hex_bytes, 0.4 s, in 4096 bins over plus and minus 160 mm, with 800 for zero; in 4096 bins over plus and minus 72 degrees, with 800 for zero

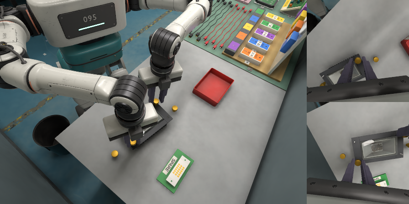R -28 536 198, 0 100 0, 92 0 39, 21. L 49 536 359, 0 100 0, 93 0 36, 30. Base. Camera 613, 6 84 55, 100 -7 0

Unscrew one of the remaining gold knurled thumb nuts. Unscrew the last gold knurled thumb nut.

80080080080080256BB808087FE7FC8047FFA93FB3800800800
